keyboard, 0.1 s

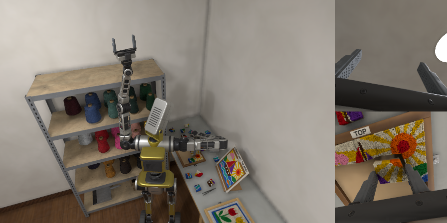R 205 1403 1329, 0 100 0, 28 0 -96, 54. L -265 318 1199, 4 -100 -9, -85 1 -52, 110. Base. Camera 1473, -2 58 82, 100 3 0

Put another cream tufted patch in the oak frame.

R> s1 x5
